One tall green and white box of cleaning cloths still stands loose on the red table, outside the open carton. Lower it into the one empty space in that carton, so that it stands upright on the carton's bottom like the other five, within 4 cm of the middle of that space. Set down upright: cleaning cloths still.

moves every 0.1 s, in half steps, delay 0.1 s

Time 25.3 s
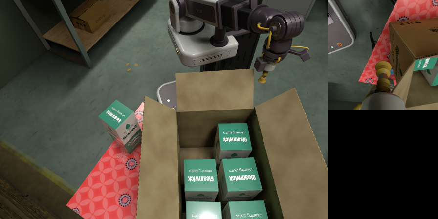C556 R561649370491599488515490402040e557610397

hold
R504494498
R508484496
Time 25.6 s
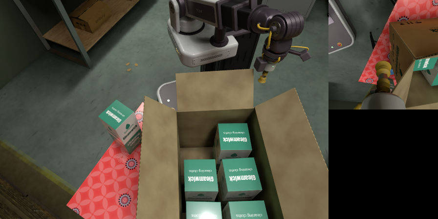C556 R561649369491599488515490402040e557610397

R510462490497498498500
R511438486491498496500
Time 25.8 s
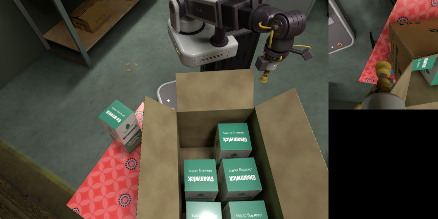C556 R562647369491599488515489402040e557609396

R487418485482502491500
R454408488470510487500
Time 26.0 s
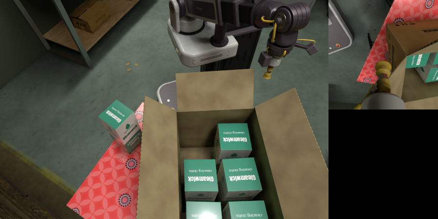C556 R563640367493598484516486402040e558604396

R414418490461518483500
R389440494455526480500
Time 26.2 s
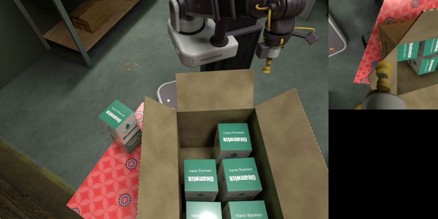C556 R558631366497596474511474404040e553597398

R371462495451532478500
R366478498451536478500
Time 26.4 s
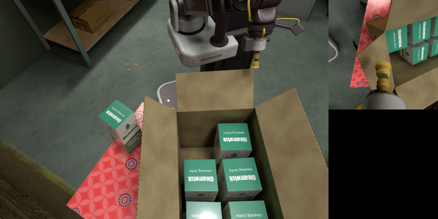C556 R546626365501591459500459409040e543594404

R366490498457538480500
R366496498466540482500
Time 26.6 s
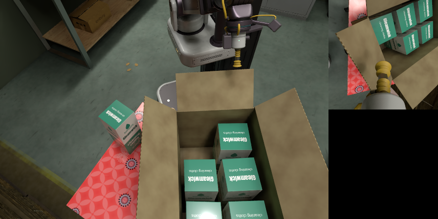C556 R533624365502584445486446417040e531596411

R364502497478540483500
R366508498489540484500
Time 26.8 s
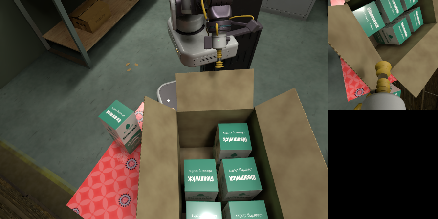C556 R520624365499578437471439426040e521599416

R366516498498542483500
R367522499503542482500
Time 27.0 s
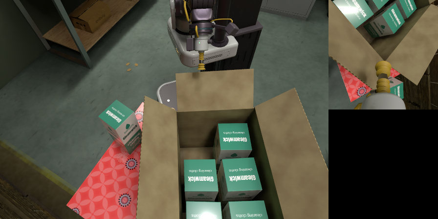C556 R507625365495576435458439432040e512601417

R370530499509544482500
R370538499517544481500
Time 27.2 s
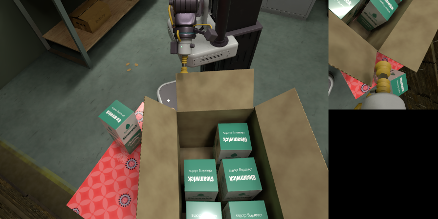C556 R494627365491577437446443438040e503602417

R371544497527544481500
R372548500534542478500
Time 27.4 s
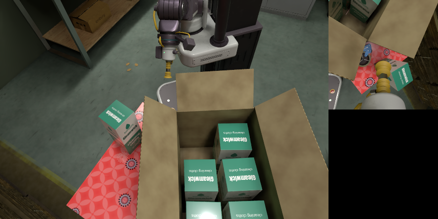C556 R482631364487582444433451444040e495603414

R376552501537542478500
R377558500540540477500
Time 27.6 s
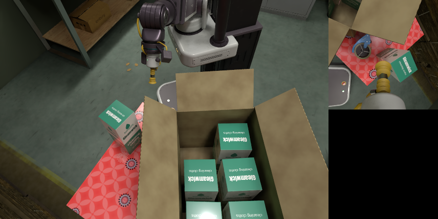C556 R469636364487589456422463449040e485604408

R380562499541538479500
R383566499540536480500
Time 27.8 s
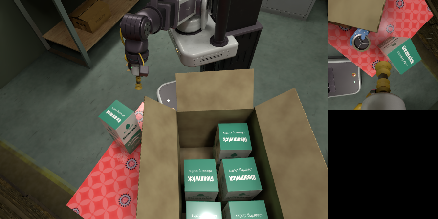C556 R457642364489595470414476456040e474605402

R390570502536534482500
R399572501529530485500
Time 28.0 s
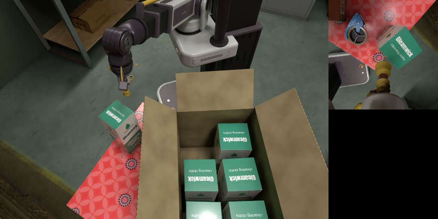C556 R446648364493598484408487464040e462608395

R416572501522522487500
R437566500516514492500
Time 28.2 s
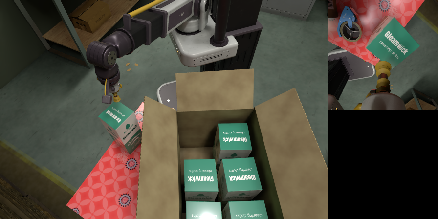C556 R436655364497600494404495473040e452613389

R462552501509508494500
R481536498
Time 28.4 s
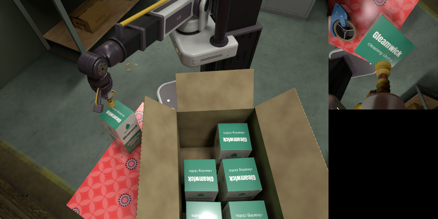C556 R431662364499600499403499476040e444618386

R494520501
hold
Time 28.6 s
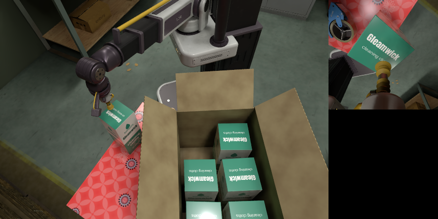C556 R429665364500600500403500477040e442622385

R500502500502500501500
R500500500
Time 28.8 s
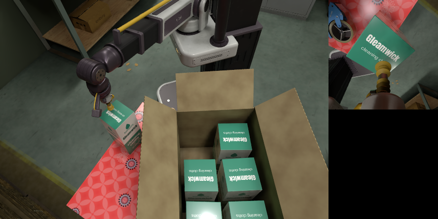C556 R429666364500600500403500477040e442623385

hold
R502502501
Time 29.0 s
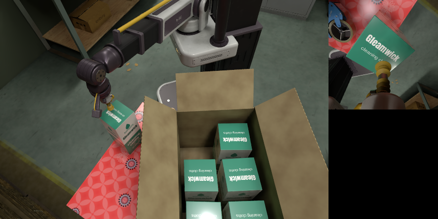C556 R429666364500600500403500477040e442623385

R506510499
R508520499
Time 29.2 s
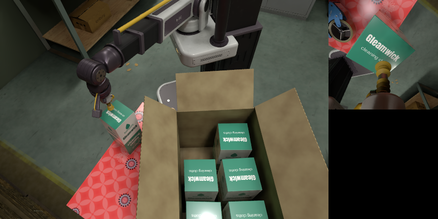C556 R429666364500600500403500477040e442623385

R511536498
R510548500500500500460
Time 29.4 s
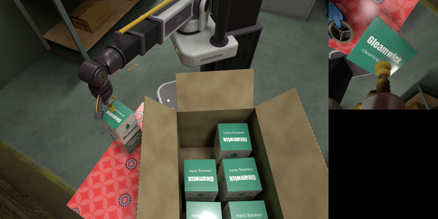C556 R430668364500600500403500477040e442624385

R506548499
R503540500
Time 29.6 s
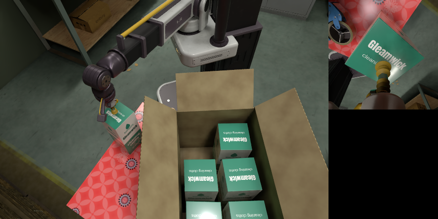C556 R431673364500600500403500477040e444628385

R500528500
R500520500
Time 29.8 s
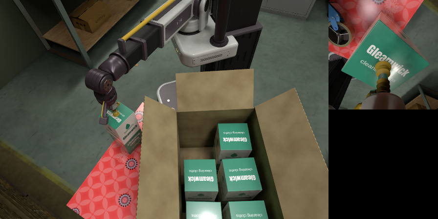C556 R431677364500600500403500477000e444632385

R500512500
hold
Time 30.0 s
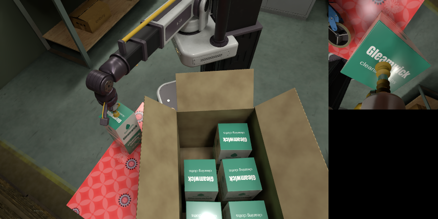C556 R431678364500600500403500477000e444633385

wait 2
R500502500
R500492500e499490502
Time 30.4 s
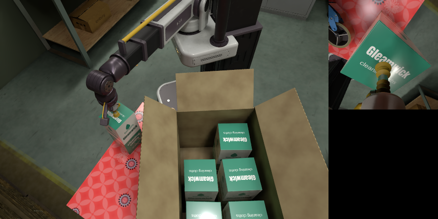C556 R431678364500600500403500477000e444633385

R500476500e502474501
R500456500e499456502
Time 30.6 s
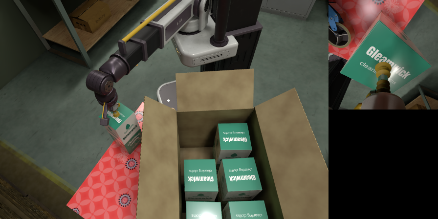C556 R431678364500600500403500477000e444633385

R502442501e500444500
R500436500e500438500
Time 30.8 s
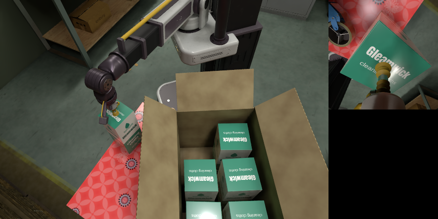C556 R431674364500600500403500477000e444630385

R500438500e500440500
R500450500e499450502
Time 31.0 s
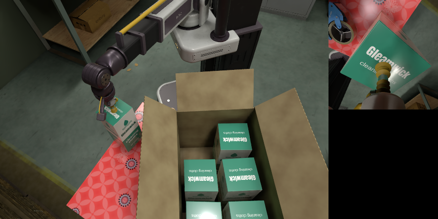C556 R431668364500600500403500477000e444624385

R500452500e499452502
R502454501e502454501
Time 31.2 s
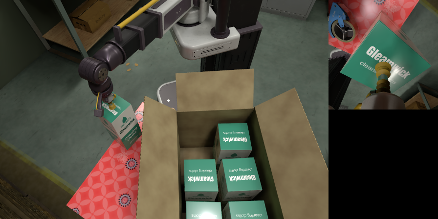C556 R431663364500600500403500477000e444619385

R502448501e499450502
R500454503e499456502
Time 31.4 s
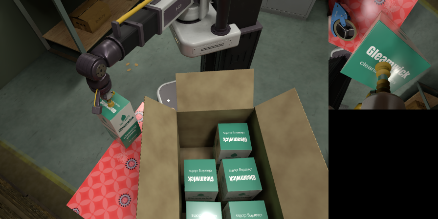C556 R431659364500600500403500477000e444614385

R500456500e499456502
R500458500e500458500
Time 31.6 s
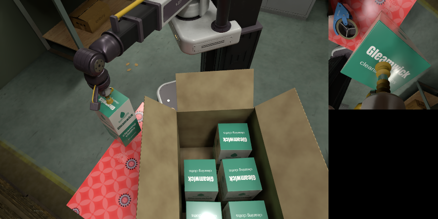C556 R431655364500600500403500477000e444610385

R500458500e500458500
R500454500e500454500
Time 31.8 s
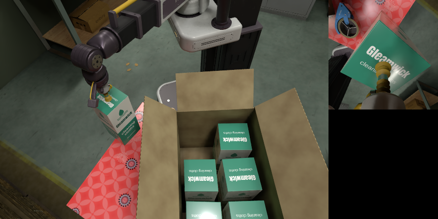C556 R431651364500600500403500477000e444606385

R499456502e499456502
R500464500e498464499
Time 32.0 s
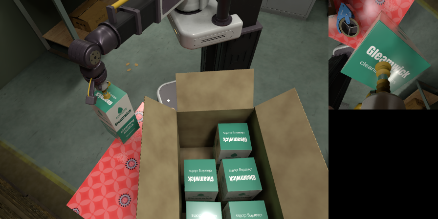C556 R431647364500600500403500477000e444602385

R500480500
hold
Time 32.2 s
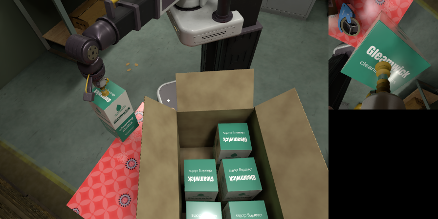C556 R431643364500600500403500477000e444599385

hold
hold
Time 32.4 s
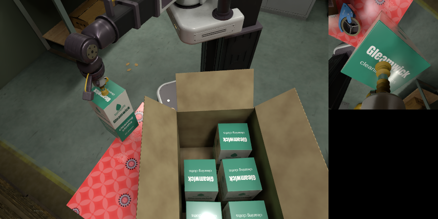C556 R431643364500600500403500477000e444598385

hold
hold
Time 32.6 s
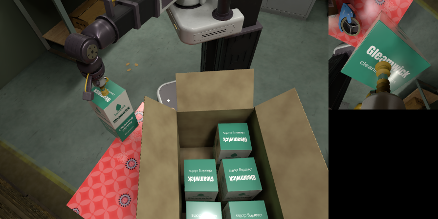C556 R431643364500600500403500477000e444598385

R500486500
R500476500500498500500
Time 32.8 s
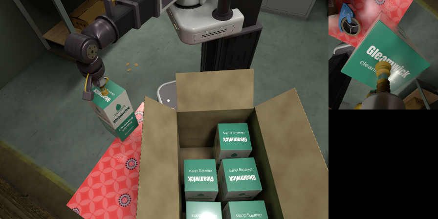C556 R431643364500600500403500477000e444598385

R500458497
R500442493500496500500
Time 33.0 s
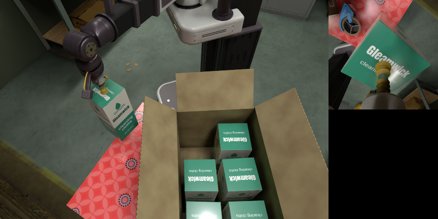C556 R431640364500600500403500477000e444597385

R502418481500494500500
R501400473500490500500
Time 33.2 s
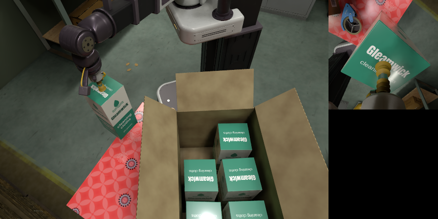C556 R431635363500600500403500475000e444593384

R499390462500488500500
R497388455500486500500
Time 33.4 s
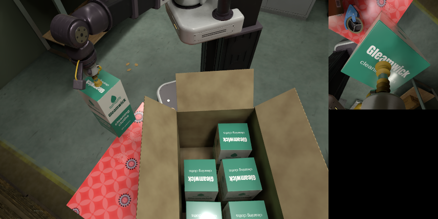C556 R431625360500600500404500472000e443585382

R497388448500486500500
R496388442500484500500
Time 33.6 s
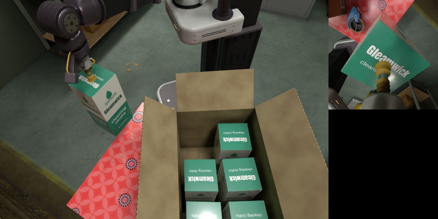C556 R431614355500600501405500468000e443576377

R498392436500482500500
R499396432497482500500
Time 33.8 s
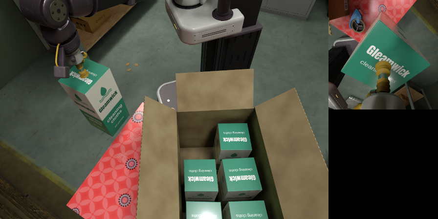C556 R431604349500600501407500463000e442566371

R507400425497480500500
R515406424500480500500
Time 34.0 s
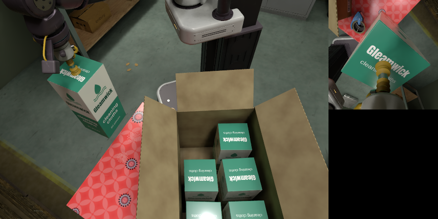C556 R431594342500600500410500457000e441557365

R531412420500480500500
R545420418499480502500
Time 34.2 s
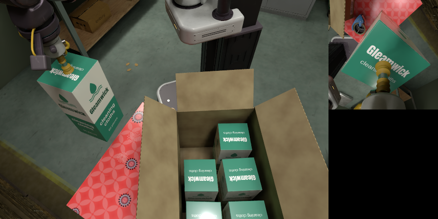C556 R432585335500600500413500451000e442549358

R560428418496478502500
R573438425496478502500
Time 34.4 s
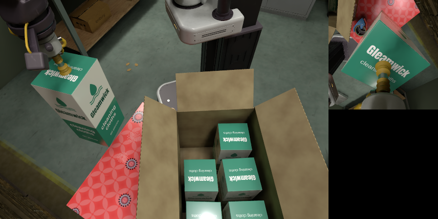C556 R437578327499600499417499445000e445542350

R586450430497480500500
R597458435497480500500
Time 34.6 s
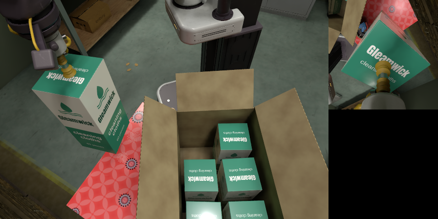C556 R444573319499600498421498439000e451536343

R605468444497482500500
R610478455497482500500
